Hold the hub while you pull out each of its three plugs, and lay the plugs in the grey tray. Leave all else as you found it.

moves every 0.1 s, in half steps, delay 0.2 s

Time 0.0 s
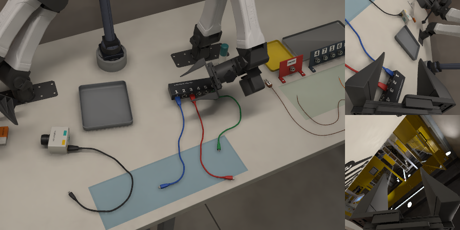C552 R405742413556513418576453545075 L523742461410535475458440568075

hold
R510500503507500495500 L499502504490506495500
R524502507518502490496 L502504512474518486500
R544500512530500483500 L505506520452530477500
R570498518540498480496 L509510525433544466500
R590494521548494479500 L516512526418552459500
R601490522552494480497 L519514529408558456500
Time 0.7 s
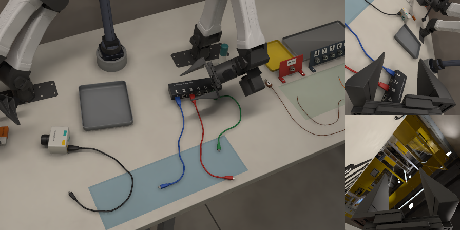C552 R410742414559516421573448544067 L523743462410537477460451577075

R608490524555494481500 L520514533406562455500
R610494525558494484496 L519516536404566457500
R613500526561496487500 L518516538406568457500
R617504527562496491497 L517514536405570459500
R620504528563496497500 L517512536405572459500
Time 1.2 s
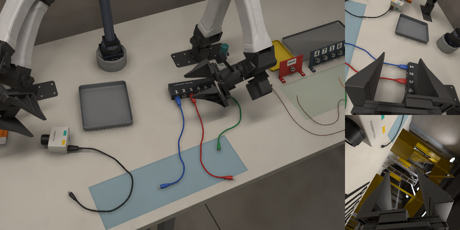C552 R428741419570526434563433540060 L525744465413546482477495597075

R625506530560496502496 L517512536405574459500
R629510535560494509500 L516510535405576459500
R631514541558494515496 L518508534405578459500
R633518547556494521500 L516504533404580457500
R635520552554492528496 L518502532404582457500
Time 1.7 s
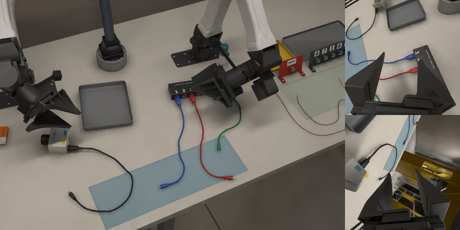C552 R451742428579544456557422526049 L528746469417555486513542590075

R635520559547492532500 L519502529407582458500
R634524563542492536496 L521506529410584460500
R630528569537492540500 L523508528412584461500
R624534575532492544496 L523512530415586462500
R618538582527490548500 L523514530417588463500
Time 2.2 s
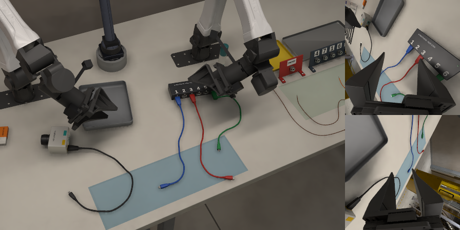C552 R475745439575563482566426513041 L530746473424564489552570549075

R613540585520490550496 L521516531419588463500
R609542587513488550500 L519518531422590464500
R607544587506488549497 L520520533424592463500
R599544584501488546500 L520522533426594465500
R592544576497488539500 L521524529428594464500
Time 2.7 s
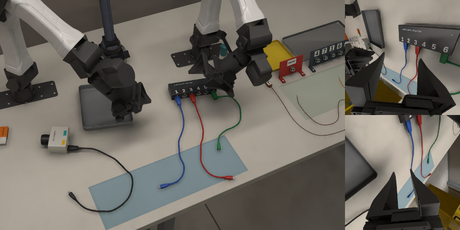C552 R498750453561579499579440513030 L532748477432573489574567491075

R575542563494490532500 L523522524427596462500
R557538548493492524500 L522522522427596462500
R537532532 L521520518429596461500
R519524517 L521520516432596463500
L517522513437590465500
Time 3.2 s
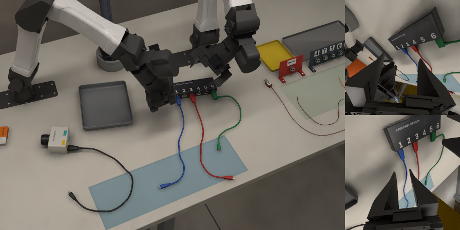C552 R515755466547588503586453522030 L534750482442581489563537432075

L515522512446582468500
R504506499499502504500 L512522509457566473500
L507518508467552478500
L504514505
hold
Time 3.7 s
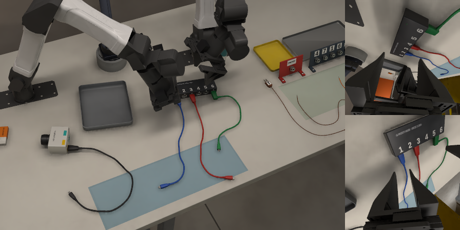C552 R516756467545589502587456522030 L536752484449585487536508407075

hold
hold
R511508500498500501500 L504516492
R518512502495498498500 L502528489497504497500
R525518506492494496500 L500546487
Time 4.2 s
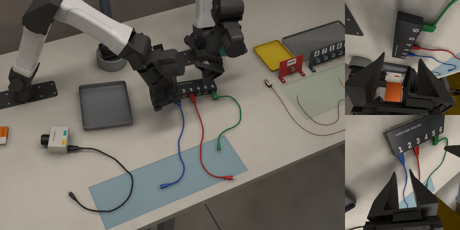C552 R516756467545589502587456522030 L536753485451586487526500403075

R531526510490492495500 L498564488499504496500
R536534513490488495500 L493574492501504497500
R539538514488488496500 L492574494503504497500
R539540514490488495500 L492566496503500497500
R536538513490490495500 L493556498
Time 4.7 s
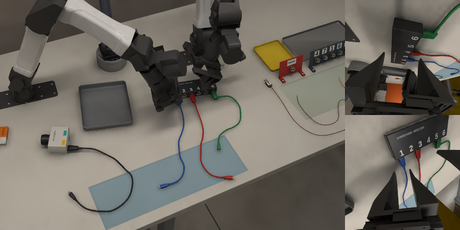C552 R517760469544590502586457526030 L535761484451586489524501403075

R532536512492494496500 L494546500504498499500
R527534512 L495536504504498499460
R525530510497500497500 L497526503504498499460
R520528510 L497518503502500499460
R518524509 L498514507504500499490
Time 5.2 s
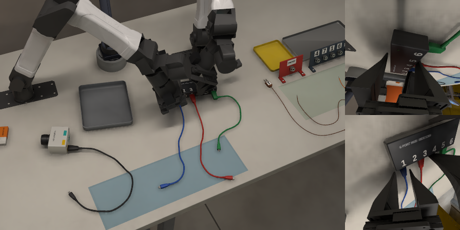C552 R520766471544590501586458530030 L534768485451587490524502403051

R515522505499502498500 L498514507504500499490
R510522505 L498514507504500499490
hold
hold
R503520503499500503470
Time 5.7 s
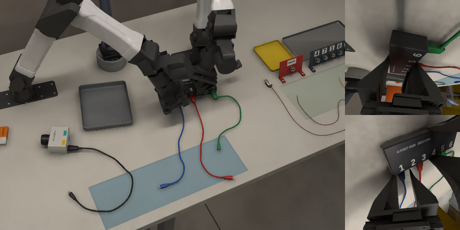C552 R522767472545589501585457531030 L534768484451587490524502403050

hold
hold
R508516504500500500500
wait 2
R517504471492508494500 L503524537516502497500
R525492434481516490500 L505534568529506492500
R537482389469526483500 L505540598542510492500
R551470349457536479500 L504546626552514490500
R560458307446546472500 L501546635556516491500
R565448269436554469500 L500544640557516493500
R570438240429562466500 L500542640
R571430219424566463500 L501538635
R570430217422560464500 L501538635555516493500
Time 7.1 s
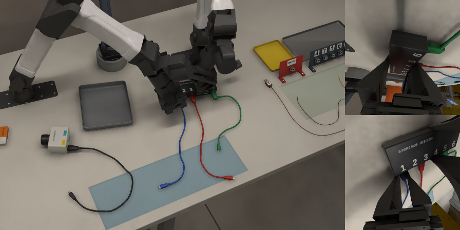C552 R521768470544590498586458530017 L534769486451587492523504403050

R566434241427552466500 L502538633
R534462384464528483500 L504540621550514491500
R514496527494504496500 L507540606543512489500
R505516594514488504500 L510538581535508490500
R499526611522478507500 L511534562526504489500
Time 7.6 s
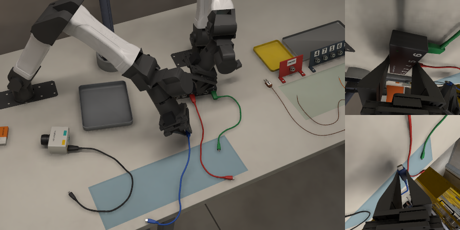C552 R528760434550577459587454519017 L534769486451587492523504403050

R489528589522480509500 L512534557
R483528559 L512534557524504489500
hold
hold
hold
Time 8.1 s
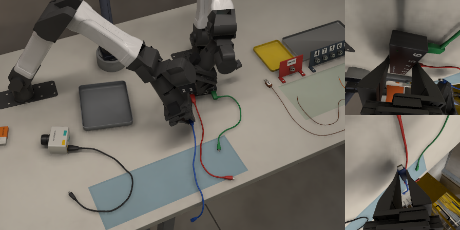C552 R530761447553579468585452524017 L534768485452587491523503403050

hold
R484518510
hold
hold
hold
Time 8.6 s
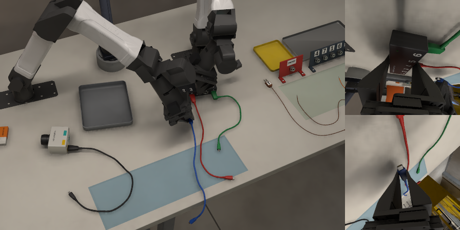C552 R530761448553580471585453524017 L534768485452587491523503403050

hold
R470502511504492511500 L503526533513502495500
R450488513505484515500 L498516505503502501500
R417472518505476520500 L496512499501500502500
R389452522507466521500
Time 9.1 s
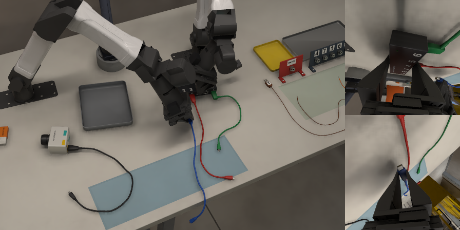C552 R529762448552580472585453524017 L534768485452587491523502403050

R364438522509462520500
R350436521511460519500
R341452524513458519500
R333474531516456520500
R329494537517456519500
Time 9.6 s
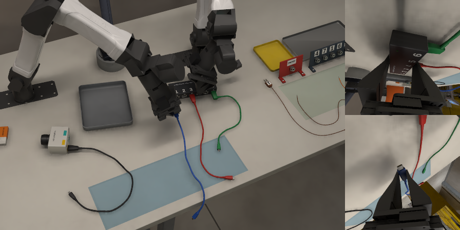C552 R516756450549585480585459534017 L534768484451587490523502403050

R327502538519454519500
R329504537519456512500
R334504539520454508500
R341510537520456503500
R352520531519458500500
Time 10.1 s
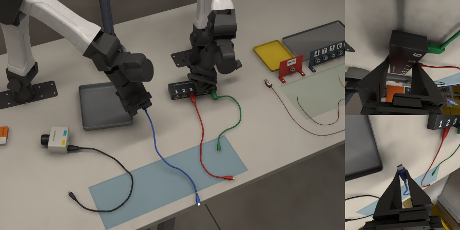C552 R491754453544590494581464546017 L534768484451587490523502403050

R371534524516464497500
R390546519513468493500
R417556517511476494500
R441560514
R465556510507488495500
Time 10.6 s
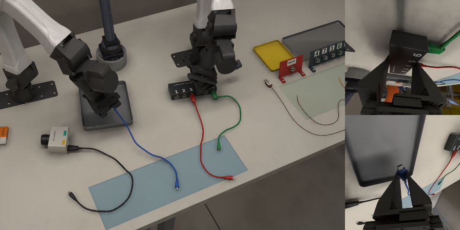C552 R467757456542590509573461556017 L534768484451587490523502403050

R479548507505494496500
R491532503
hold
R499516503
R499512503502498499500
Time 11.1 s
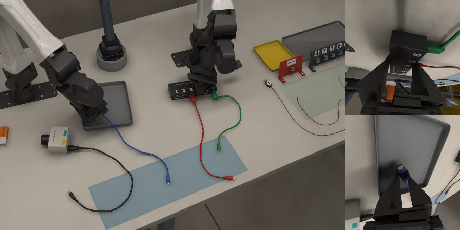C552 R458766458540590515570459558017 L534768484451587490523502403050

hold
hold
hold
hold
hold
L500500500500500500500
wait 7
R497510503503498501513 L500500500500500500525
hold
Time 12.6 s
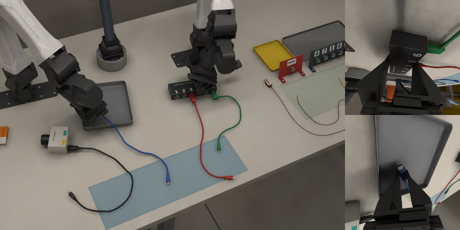C552 R458767458541590515570459558017 L534768484451587490524502403050

hold
hold
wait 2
R489488504503496503500 L498486507505498502500
R482466502501494504503 L498468513509492501500
R490432497492484501500 L501446510515472501500
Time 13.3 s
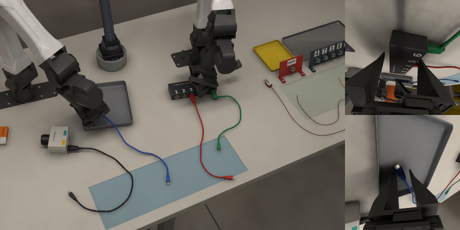C552 R458767458541590515570459558030 L534768484451587490524502403075

R514398491480472492507 L504422501520450502495
R567386491463456479500 L509414488522424503500
R614398500451442470509 L510420481529404503488
R640430525447430470500 L512438475532392508500
R650462541446426474508 L513456466536384511487
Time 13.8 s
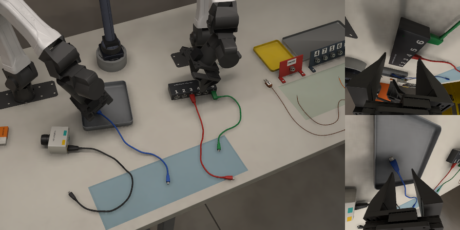C552 R461757457542590513562461568048 L534760484452587487538507408059

R656490547447426476500 L515472452534382513500
R659500548446426474508 L515488442533380516487
R663500549447426470500 L514504436532380518500
R663498549448426465508 L510514437530382519497
R666498550451428464500 L506522445528384520500
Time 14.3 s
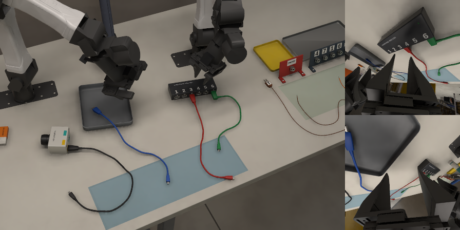C552 R483751466548587511524475594064 L535754479457588478579524444032

R661500549453432463503 L502528453526388520500
R646506546458440466500 L497534467524400521500
R627512540466448470500 L493538486522412520500
R592522531473460478500 L493536498519432517500
R560528521480470486500 L494526502512450511500
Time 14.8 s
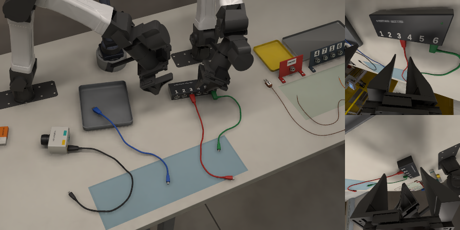C552 R506753476556582512485496599075 L535757472463587468592538497029

R538524512 L500516500
hold
L505504496500486500500
hold
hold
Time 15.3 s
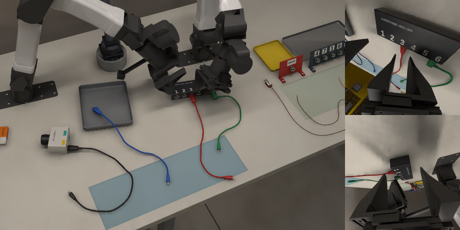C552 R513757480559580513471506596075 L534761473465588467588543520029

R525506500498498494500 L502508495499494498500
R536510500499498492500 L501512491
R542526500499496492500 L497522491
R542544500 L491534493502494499500
R537552502500496494500 L489542498
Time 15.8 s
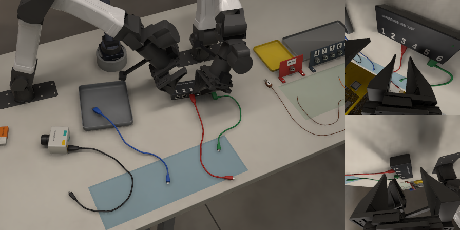C552 R514757479560579513470507595075 L534761472465587466587543522029

R529554503501498496500 L484548502506494500500
R520548503501498497500 L485546501
R510544503501498502460 L487540500504496499500
R503538503501498502460 L489536500
R499534503501498504460 L492530501502498499500
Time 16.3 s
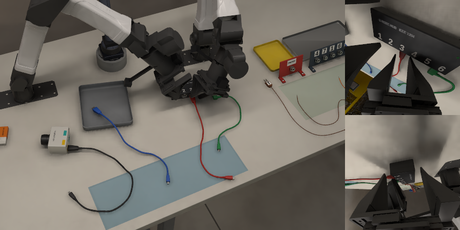C552 R519764479561578513470507595073 L532766472465588467587543524029

R496530501499500504490 L492526503
R496530501501500504490 L493522505504500499500
R496530501501500504490 L493522505504500499500
L493522505504500499471
hold
hold
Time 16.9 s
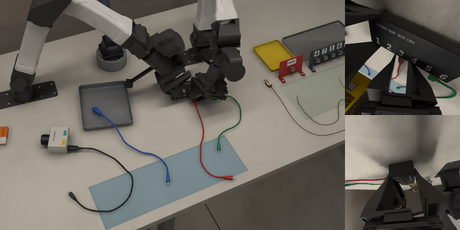C552 R519764480561578514470507595050 L531768472466588467587543525029

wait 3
R439572513502496531500 L511500466487498494500
R383610528508490559500 L526480423470496487500
R333638548513484580500 L543456375448494480500
R292656565519480597500 L560432328427494473500
R278660580523476602500 L574404288408492467500
R275656590528474603500 L586378251391492460500
R276656592529474602500 L597356226377492456500
L603338209366492452500
R277654589 L599338226373498453500
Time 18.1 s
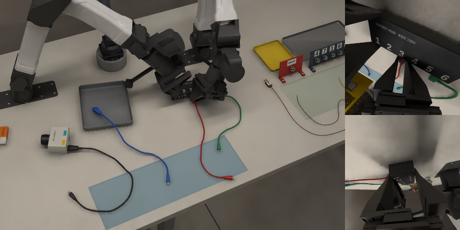C552 R518765481560579515468506595050 L532768471467588465587543525016

R280652586527476601500 L563388336420502466500
R289652570522480598500 L524470453475496490500
R302650551515486592500 L494530530513490508500
R330640528508492582500 L477566578539492516500
R355630511502498571500 L464590610555498519500
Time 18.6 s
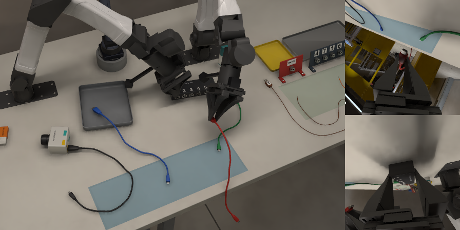C552 R518765481559579516467506594050 L542749436482561423594534504016

R362626506500498568500 L464586610555500519500
L472564590
hold
hold
hold
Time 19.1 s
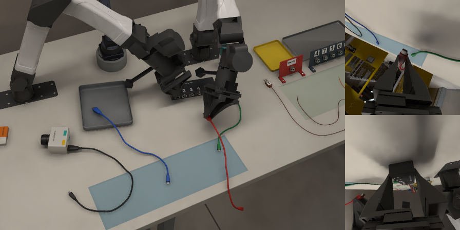C552 R518765481560579515468507594050 L539758446479573434592538512016

L490512519
hold
hold
hold
hold
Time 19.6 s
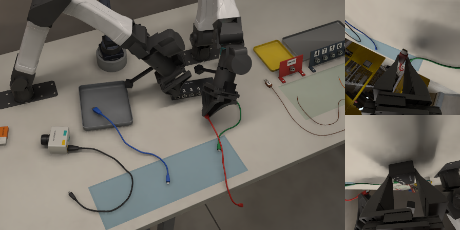C552 R518765481560579515468507595050 L539760449478576438591538514016

hold
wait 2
R421580511501498540500 L495506510503500501500
R472540510502498516525 L498502507
R482530510501498510500 L499502504502500499500
R487526511503498508500
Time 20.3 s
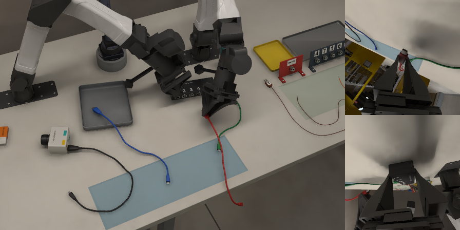C552 R518765480560579515468507595050 L539760449478576438591538514016

hold
R499502509
R494486506503500503500
R484460503502500506500
R477420500500504506500
R464380494498508505500
R442350485495512504500
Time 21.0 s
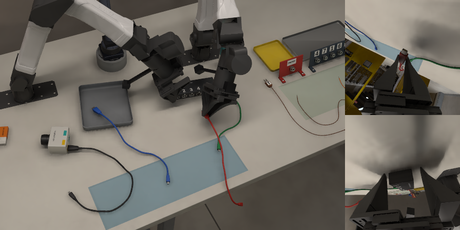C552 R516768481556582514468505595075 L539760449478576438591538514016

R420340477494514500500 L496500506503498501500
R389358473492516503500 L485494512510492503500
R360392469491516512500 L467484516515484507500
R338422466491518518500 L439470519523478511500
R320450466490518525500 L413456518524472513500
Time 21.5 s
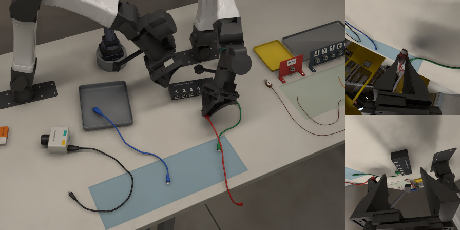C552 R508746478558581510472507596075 L538760449478576439591538515016

R312464464491518529500 L392444513522470514500
R314466466491518529500 L379444511520468514500
R316464465492518526500 L369458519522466514500
R316466465492518524500 L363474527525466512500
R315472463492518524500 L360486530525464510500
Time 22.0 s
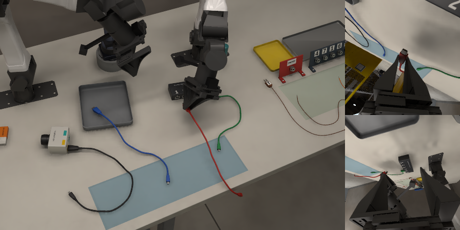C552 R481733474553585503480510597075 L520754452477581447587542526016

R315476461492518526500 L359494528526464508500
R317480462492518526500 L360504524525464506500
R324482464492516524500 L359510522522464503500
R341484469493514522500 L358510518516464503500
R362486474493510517500 L354510518511466502500
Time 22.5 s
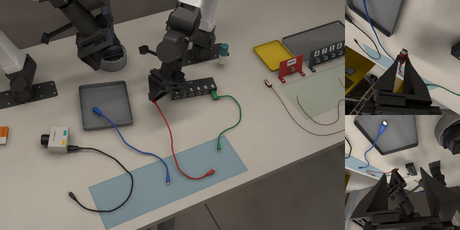C552 R458726469549587496486512598075 L497753458477586454583542538016

R391490479494508513500 L350512514505468507500
R420492484494506508500 L349516511501470508500
R447496487 L359524509497474510500
L370534505495478510500
L395544503493484511500
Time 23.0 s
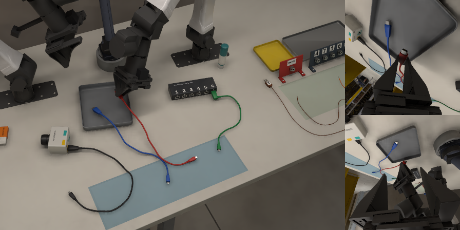C552 R440722466546588492491514599075 L472756464481589458578540548016

L422552502494488508500
L454554501497492503500
R490500495 L475550502498494501500
L490542501499496498500
hold
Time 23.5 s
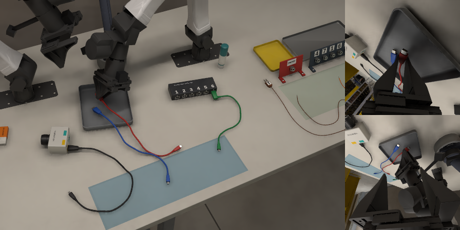C552 R438722466545589491491514599075 L458764467481589458575541552016

hold
hold
hold
hold
hold
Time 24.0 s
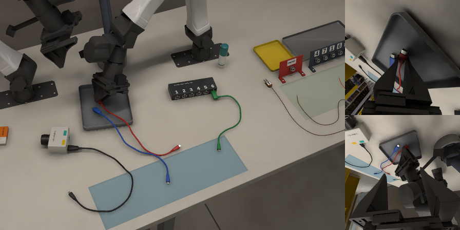C552 R438722466545589491491514599075 L457767467482589457574541553016

hold
hold
L502516506501500497514
hold
hold
